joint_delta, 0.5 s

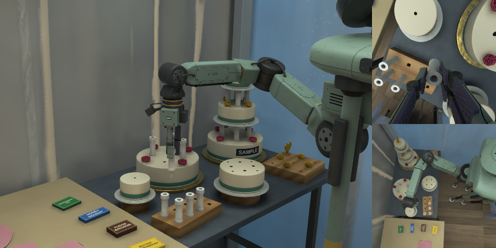R joints 8 109 -85 98 -70 92 47, 590 350 191, 0 0 -100, 70 -71 0, 23. Torso joints 612. Base. Camera -648 1083 727, 81 -51 -30, -53 -85 2

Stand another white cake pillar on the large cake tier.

R530495491343481544317499
